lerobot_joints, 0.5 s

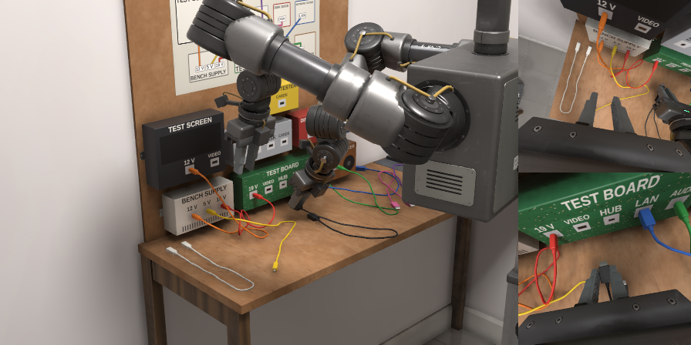R joints 96 -3 -127 101 -68 -33 27, 560 -74 44, 57 -11 -82, -19 -98 0, 19. L joints 118 22 -117 113 -63 3 -6, 538 158 215, 26 -3 -97, -9 -100 0, 26. Torso joints 727. Base. Camera -486 1358 780, 59 -73 -35, -78 -63 -2
{"right_j1.pos": 95.6, "right_j2.pos": -2.7, "right_j3.pos": -126.7, "right_j4.pos": 100.7, "right_j5.pos": -67.7, "right_j6.pos": -33.1, "right_j7.pos": 26.8, "right_grip.pos": 17, "left_j1.pos": 118.5, "left_j2.pos": 21.7, "left_j3.pos": -117.2, "left_j4.pos": 112.6, "left_j5.pos": -63.5, "left_j6.pos": 3.4, "left_j7.pos": -6.4, "left_grip.pos": 23, "t1.pos": 727.1, "forward.pos": 0.0, "left.pos": 0.0, "turn_left.pos": 0.0}

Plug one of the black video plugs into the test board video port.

{"right_j1.pos": 89.8, "right_j2.pos": -1.1, "right_j3.pos": -125.8, "right_j4.pos": 93.8, "right_j5.pos": -64.8, "right_j6.pos": -36.2, "right_j7.pos": 18.8, "right_grip.pos": 15, "left_j1.pos": 118.3, "left_j2.pos": 21.6, "left_j3.pos": -117.3, "left_j4.pos": 112.1, "left_j5.pos": -63.4, "left_j6.pos": 3.6, "left_j7.pos": -6.9, "left_grip.pos": 23, "t1.pos": 726.9, "forward.pos": 0.0, "left.pos": 0.0, "turn_left.pos": 0.0}
